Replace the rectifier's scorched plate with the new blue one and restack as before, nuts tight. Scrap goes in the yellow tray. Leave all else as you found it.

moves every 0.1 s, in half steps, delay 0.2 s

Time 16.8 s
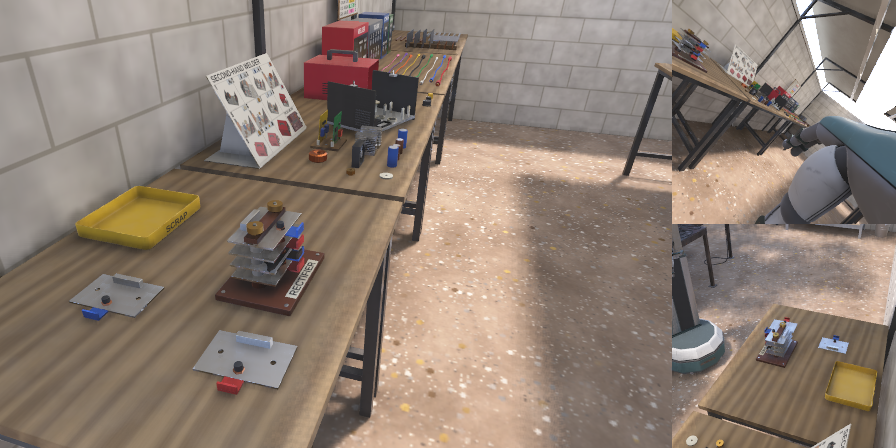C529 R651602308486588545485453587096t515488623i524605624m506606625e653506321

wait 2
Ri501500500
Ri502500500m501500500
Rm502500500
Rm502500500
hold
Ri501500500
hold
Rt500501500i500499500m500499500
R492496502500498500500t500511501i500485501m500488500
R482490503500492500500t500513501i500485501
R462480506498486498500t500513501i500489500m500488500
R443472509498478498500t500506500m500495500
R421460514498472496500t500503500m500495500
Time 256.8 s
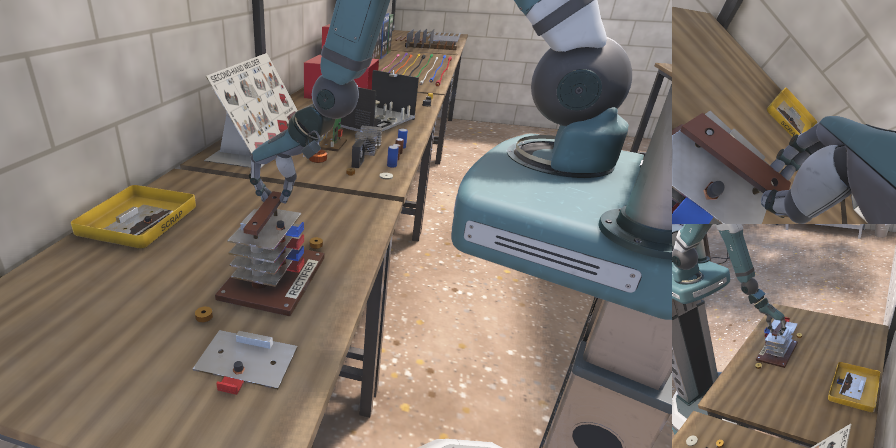C529 R472597453499600509405496532021t515527624i523563625m507564625e532463428

hold
hold
hold
R500514500
R500526500
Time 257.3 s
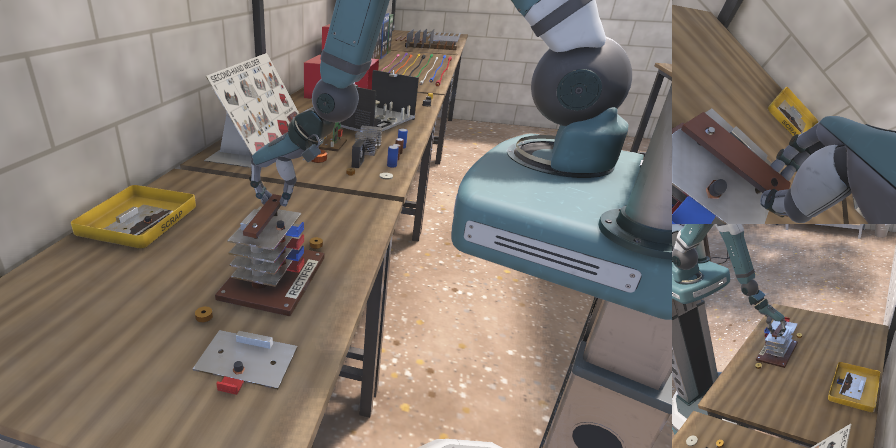C529 R472598453499600509405496532021t516527624i523563625m506563625e531464428

R498524504496506500500
R498510506494508502500
R500502502502498500500
R500500496510486496500
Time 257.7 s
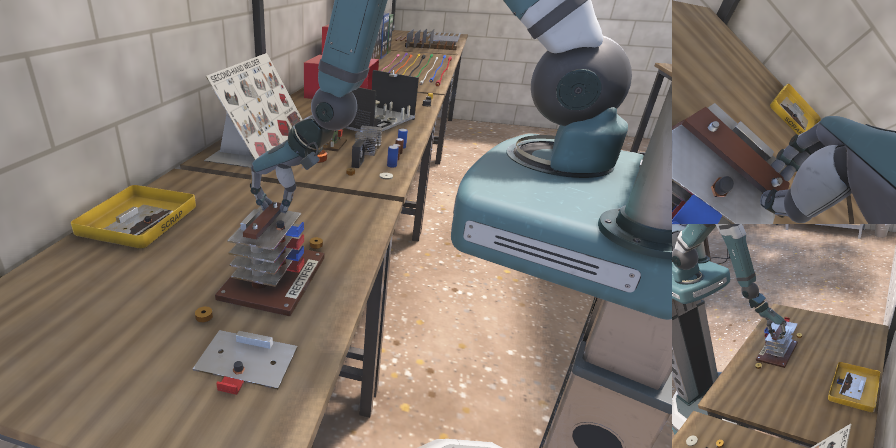C529 R472602453499600507406497535021t515527625i523562625m506563625e529467430

R502502494512482495500
R504502494510484494500
R502502496504494498500
R500500498496506502500
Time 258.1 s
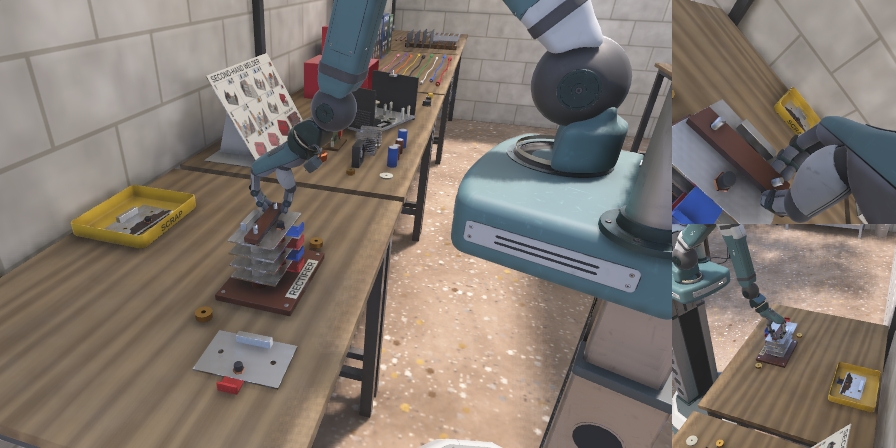C529 R472602453501599513404497526021t516527625i523563625m506563625e528467429

R500500502488516505500t500519494
R500502504486522505500
R500504504
R500506502498502500500
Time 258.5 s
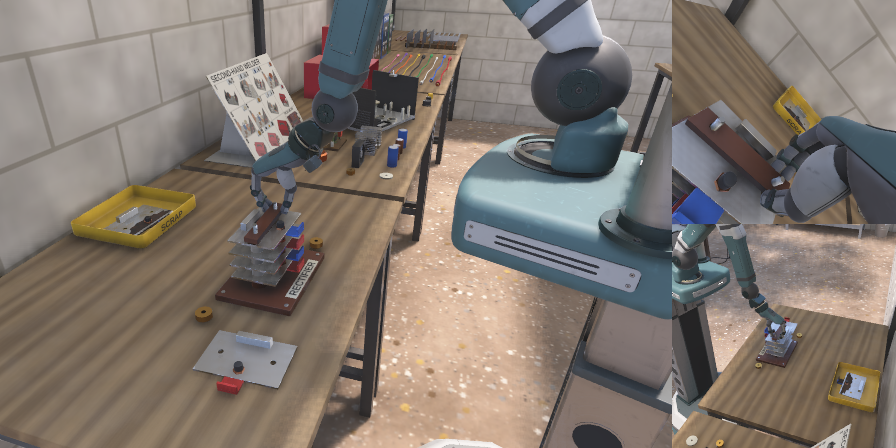C529 R473602453500600509405497532021t516527625i523563625m506563625e528467430

R500506500504496500500
R500506498504494498500
hold
R500502500
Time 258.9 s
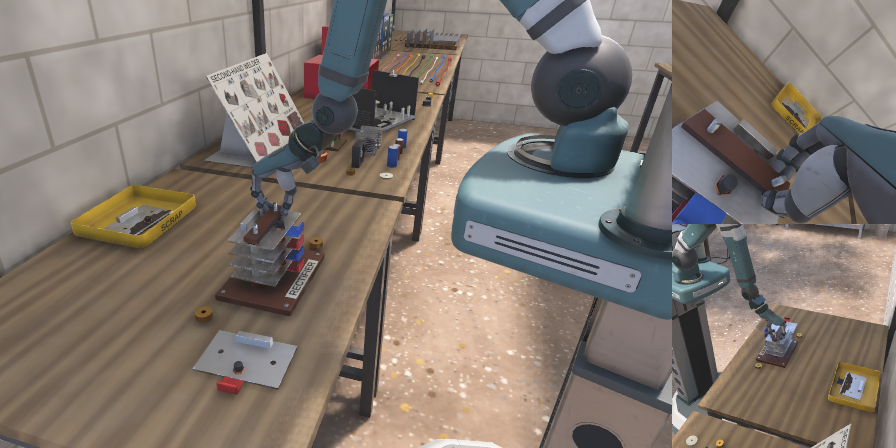C529 R472603453499600508406496534021t515527624i523562625m506563625e527468430

hold
hold
Rt502515496i500493498m499493498
Rt501505499i500497499m500498499
Rt500499500i500501500m500501500
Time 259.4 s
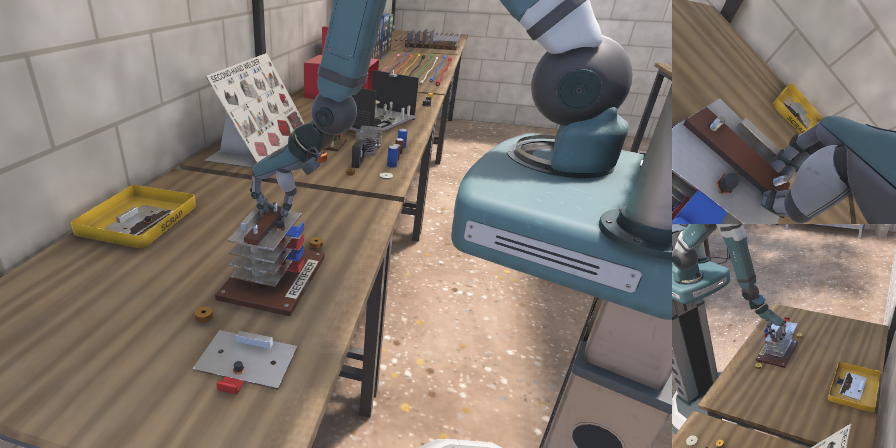C529 R472604453500600509405497532021t515527624i523562625m506563625e527468430

Rt500497500i499503500m500503500
Rt500495500i499505500m500505500
Rt500489500i500513500m500512499
Rt500488500i500514500m500509500
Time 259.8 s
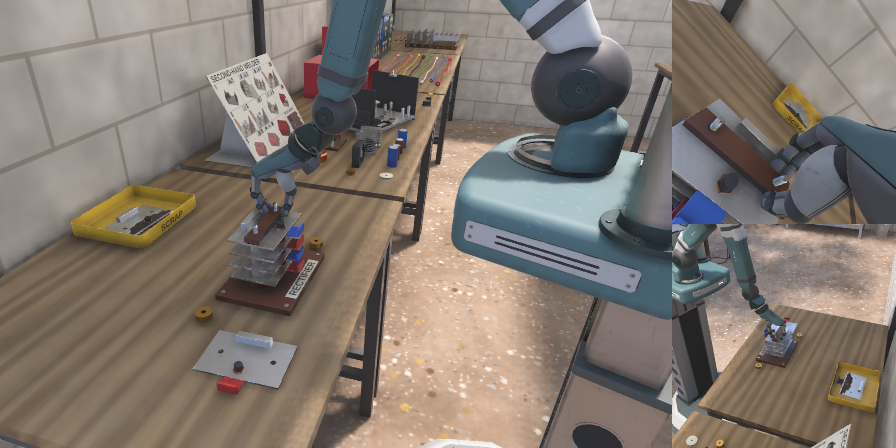C529 R472604453500600509405497532025t515526624i523564626m506565626e527468430

Rt500490499i501512499
Rt501493499i501505499m500501500
Ri501499500
R500498500t501499500i500496500
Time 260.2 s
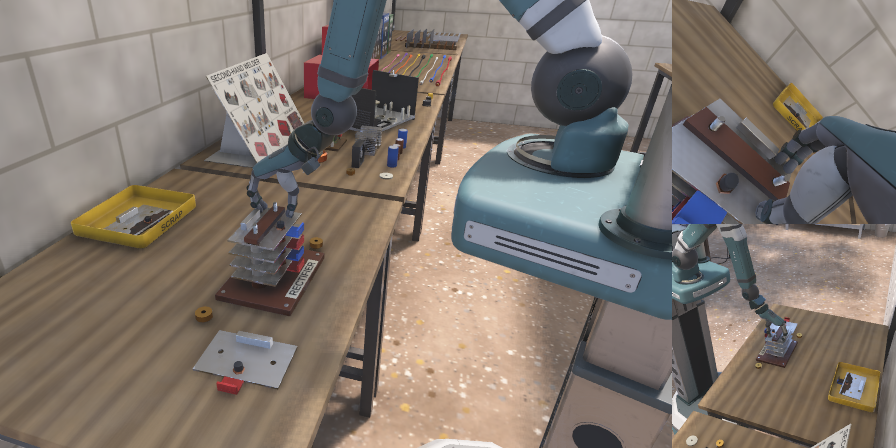C529 R472604453500600509405497532047t515515624i523578625m506576626e527468430

R500486500t500501501
R500472500t500504501i500498500
R500454500t500505501
R502446504t500505500
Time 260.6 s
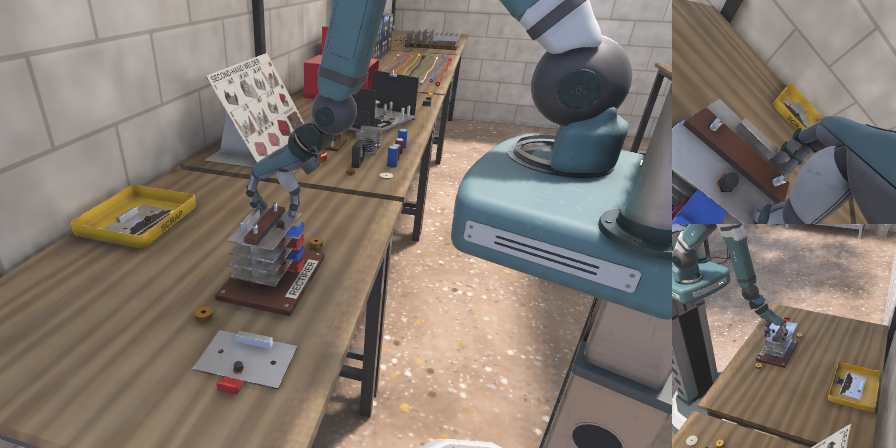C529 R472603453500600509405497532049t515512624i524577625m506576625e528468430

R511456513498508500500
R523480523494514500500
R534510534492520500500
R542536544492524500500
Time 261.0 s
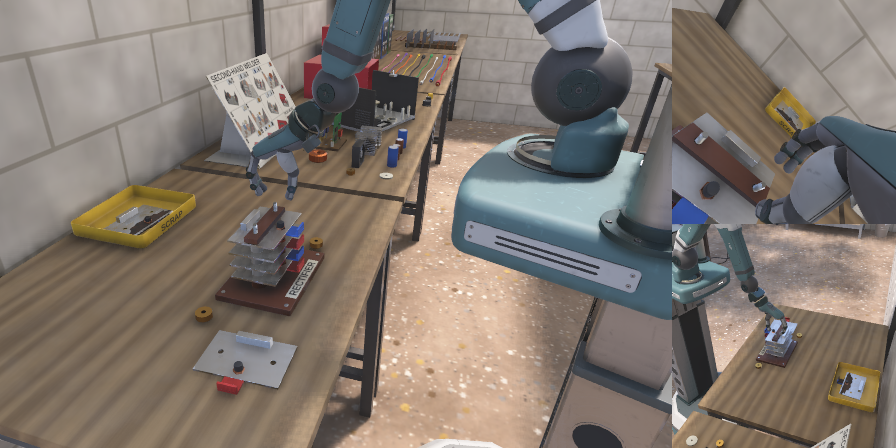C529 R473593453500600508406497534044t516517624i524576625m506576625e535462427

R548562548494524502500
R550578548496522502500
R550586548496522500500
R548586546496522500500
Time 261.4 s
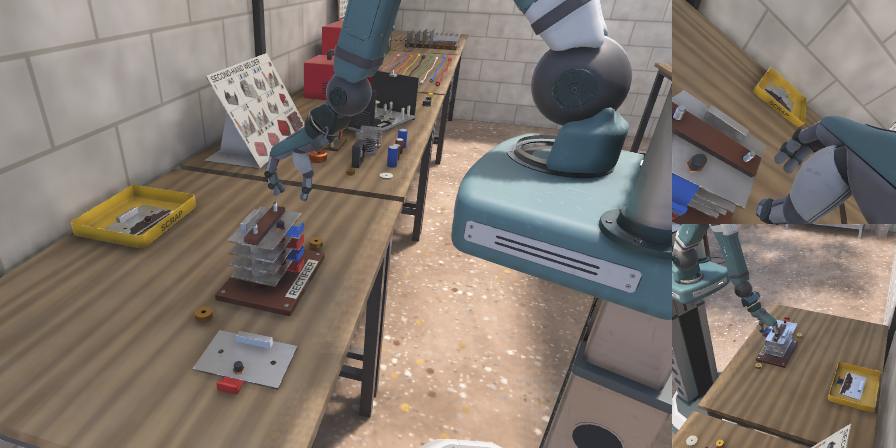C529 R481600461500600503413499548043t516518624i524576625m506576625e534464433

R538584538498516500500
R527578525500510500500
R513560513
R506540504500502500500
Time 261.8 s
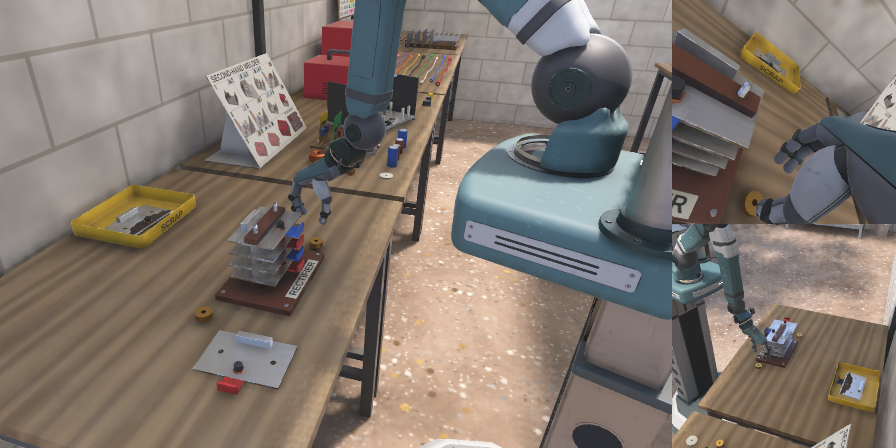C529 R490617469500600500420500561043t516518624i524576625m506576625e527478446

R502520502
hold
hold
hold
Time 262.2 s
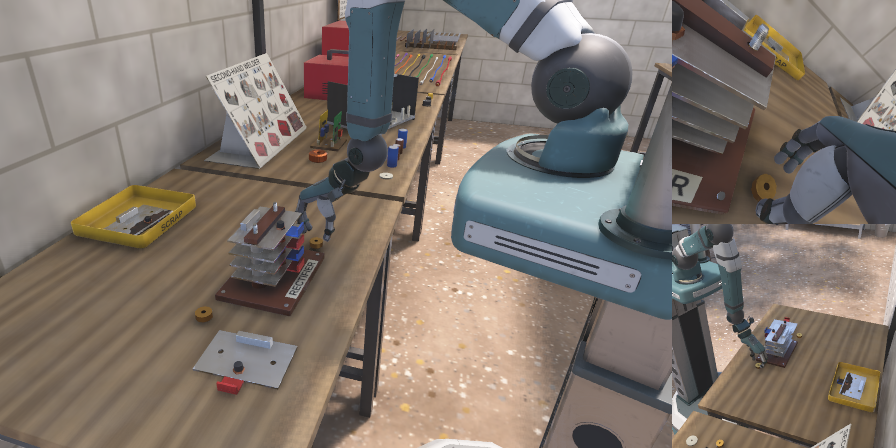C529 R492627471500600500422501562043t516518624i524576625m506576625e523486451

R500512498
R500524496
R500528498
R500524500
R500516500
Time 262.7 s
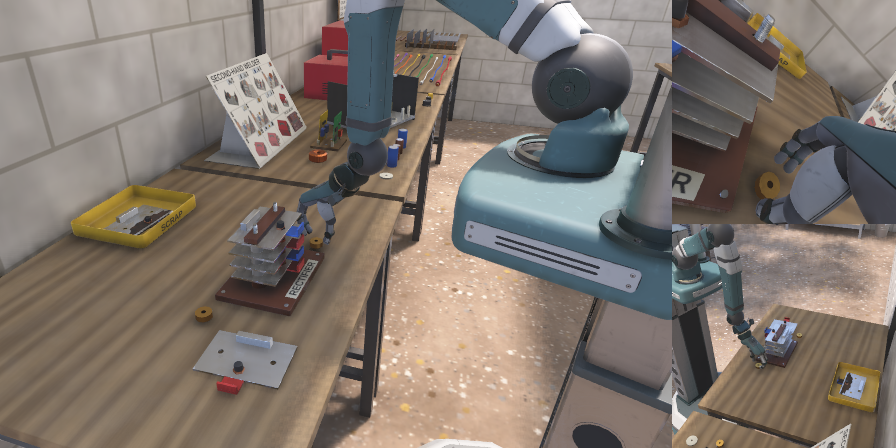C529 R492629471500600500422500562043t516518624i524576625m506576625e522489452

hold
hold
hold
Rt499504500i500496500m500495500
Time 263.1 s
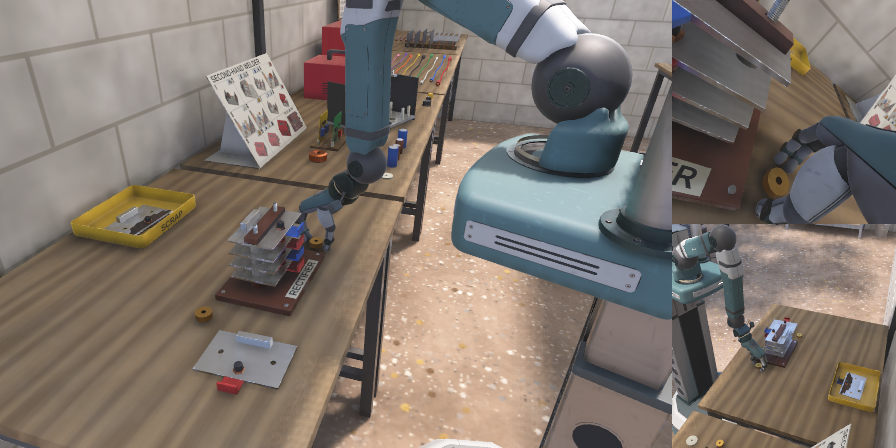C529 R492633471500600500422500562043t516518624i524576625m506576625e520492453

hold
Rt500504500i500496500m500495500
Rt500504500i500496500m500495500
Rt500504500i500496500m500495500
Rt500504500i500496500m500495500
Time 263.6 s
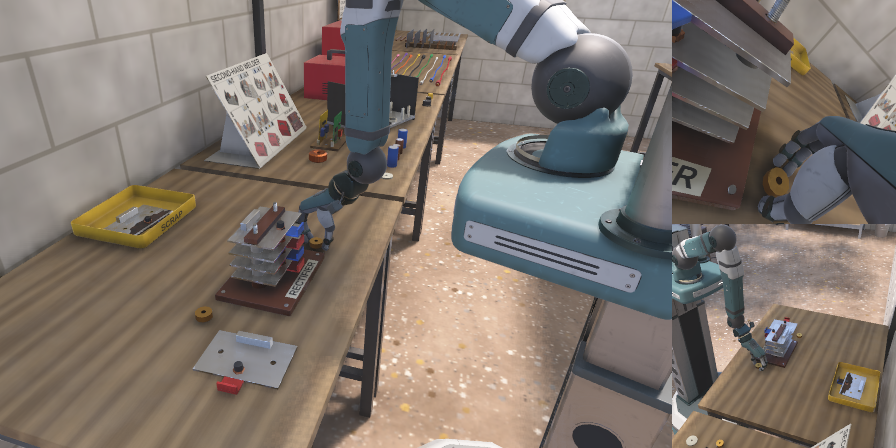C529 R492633471500600500422500562034t515522624i524572625m506570625e520492453

Rt500504500i500496500m500495500
Rt500504500i500496500m500495500
Rt500499500i500496501m500499500
Rt500499500i500496500
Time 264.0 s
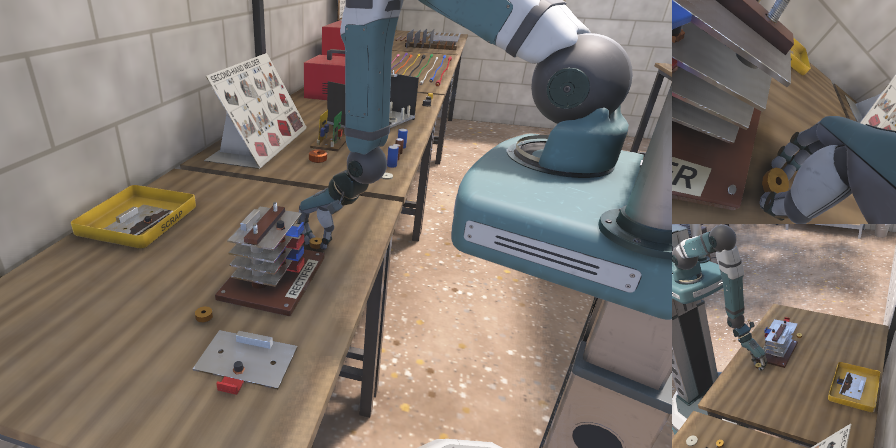C529 R492633471500600500422500562025t515526624i524566625m506565626e520492453

Rt500502500i499500500m500498499
Rt501511498i499498499m500495498
Rt501517496i499495498m500492497
Ri499494498
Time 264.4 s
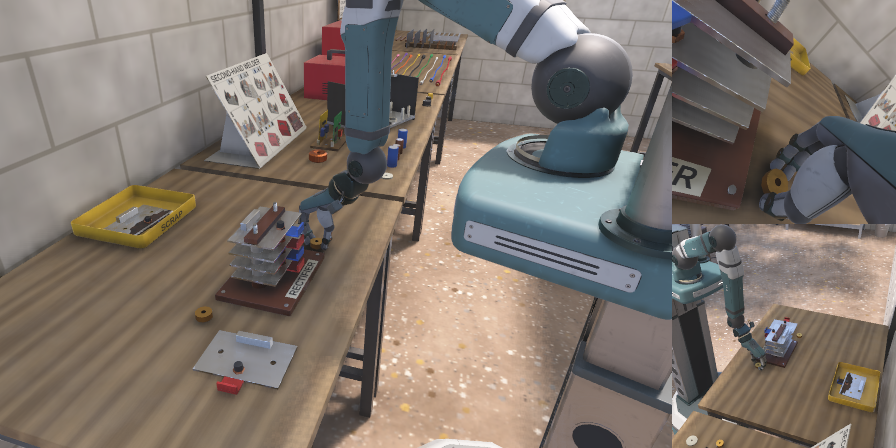C529 R492633471500600500422500562024t515525625i524565626m506564626e520492453

R500492500t501515496i499493498m500492497
R500476500
R498454498t501515496i499492498m499491497
R494430494500498500500t501516496
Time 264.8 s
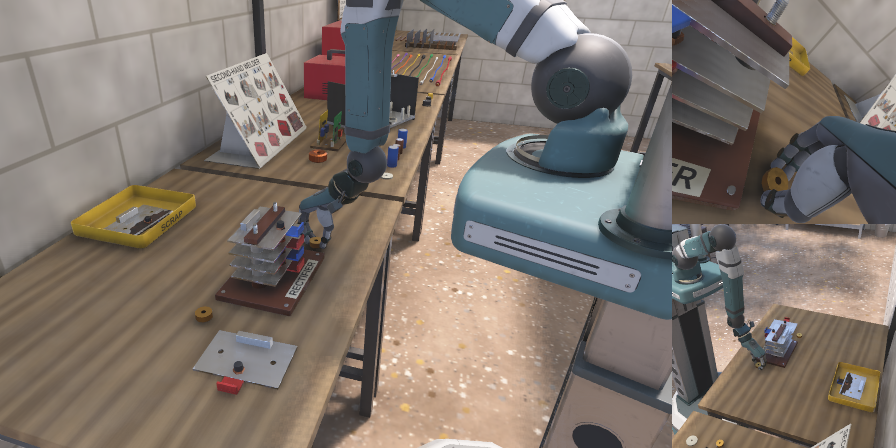C529 R492632471500600500422500562022t515527624i524564625m507563625e521491453

R485412485500494500500t501517495
R475402477500490500500t501519494i499491497m500490496
R467398468500488500500t501520494
R466396466500488500500
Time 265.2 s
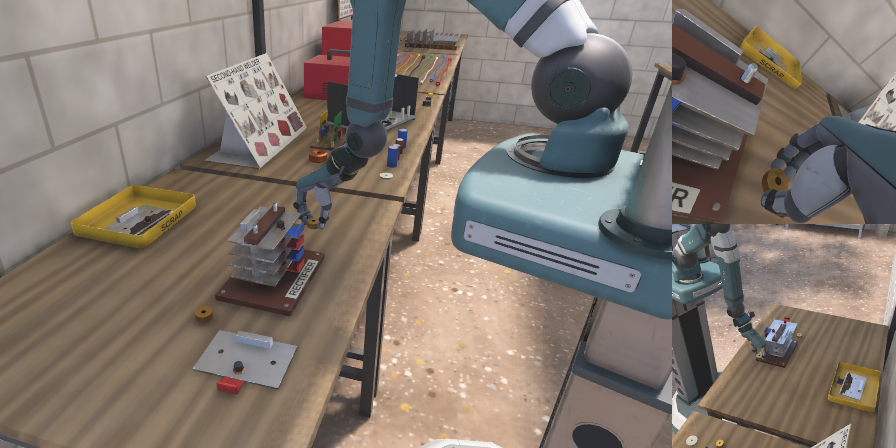C529 R490617469500600500420500560021t515527624i524564625m506563625e526479447

R462404464500488500500
R458418458498486500500
R452442454498484500500
R448472451500484500500
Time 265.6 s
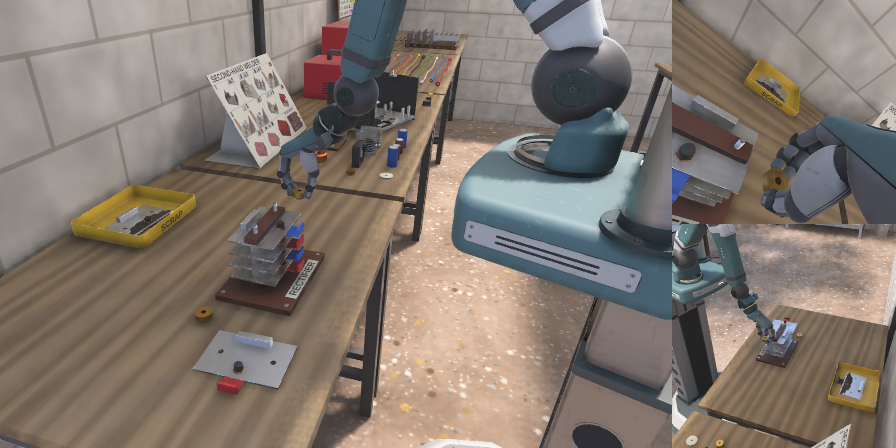C529 R483596462500600500415500553021t515528624i524564625m506563625e536463434

R456498458500486500500
R471516473
R487520485498496500500
hold
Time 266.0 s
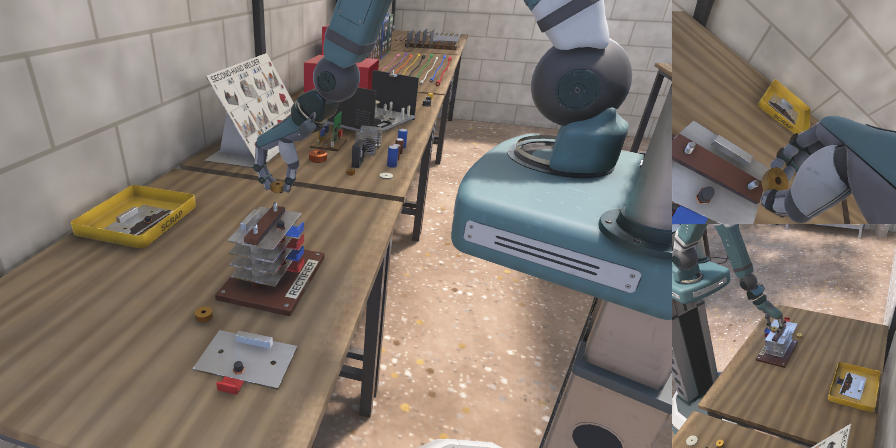C529 R474591453500600500410500544021t515528624i524564625m506563625e537460427

hold
hold
hold
R500506500502498500500
R500510502504494500500
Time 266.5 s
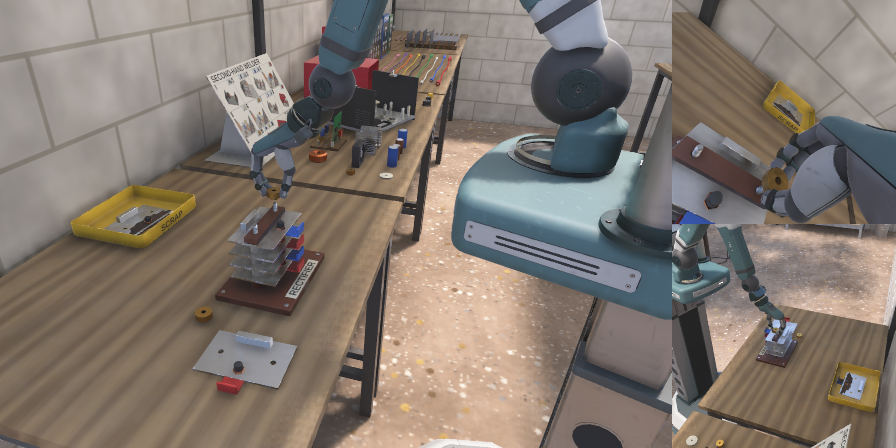C529 R473594452501600500410501543021t515528624i524564625m506563625e535462427

R500514502
R500512500
R500512500
R500510500
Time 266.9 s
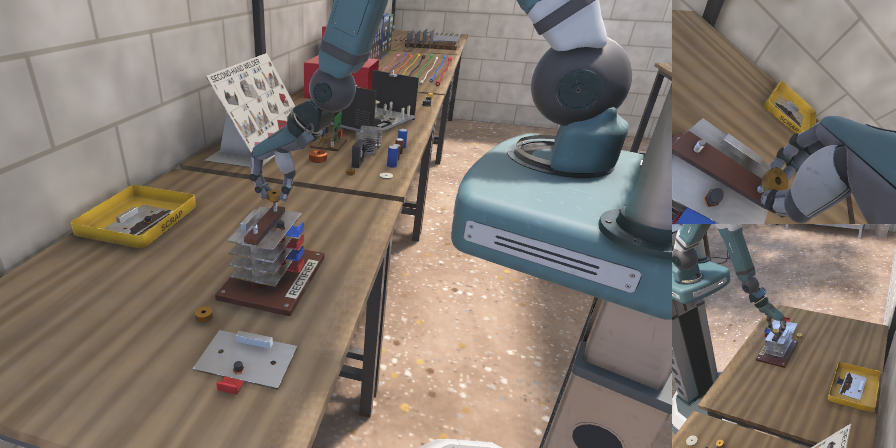C529 R473595453501600502409500541021t515528624i524564625m506563625e533463428

hold
hold
hold
R500508500
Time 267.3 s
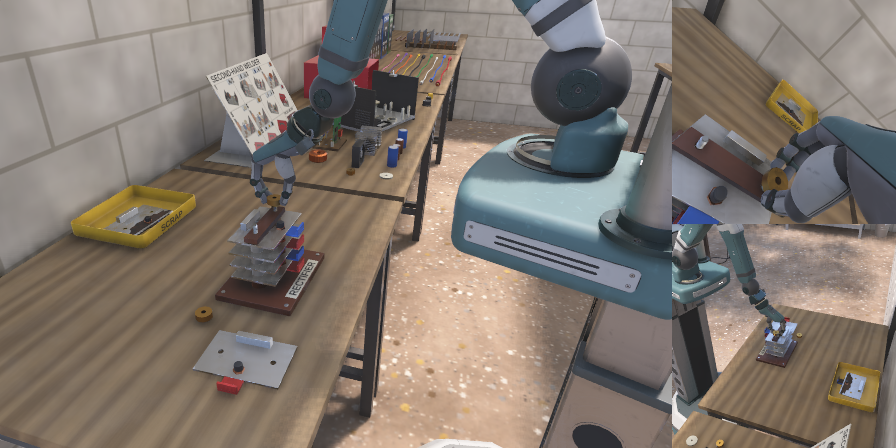C529 R473598453501600502409500541021t515528624i524564625m506563625e532464429

R500514500
R500512500
hold
hold
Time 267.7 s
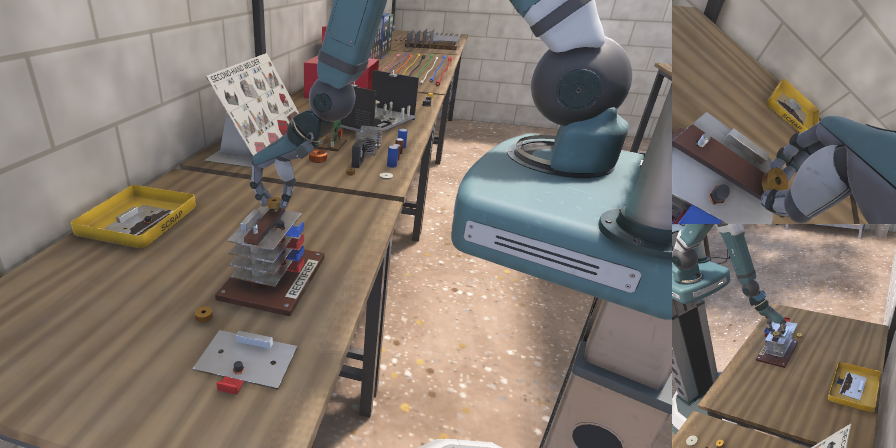C529 R473599452501600501409500541021t515528624i524564625m506563625e531465429

Rt501515496i499493498m500492497
Rt500505499i500498499m500497499
Rt500499500i500501500m500501500
Rt500497500i500503500m500503500
Rt500496500i500505500m500505500
Rt500484499i500517500m500520499
Rt500479499i500522500m500525499
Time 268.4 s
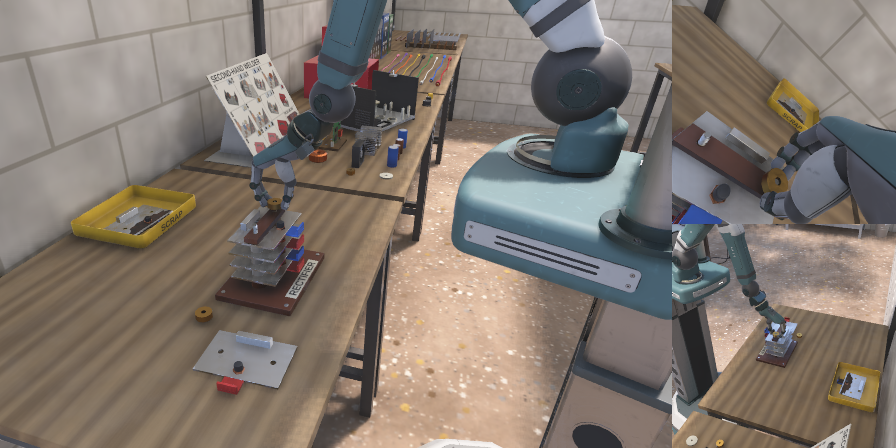C529 R473599453501600502409500541026t515524625i524566625m507565626e530465429

Rt500484500m500519500
Rm500508500
hold
hold
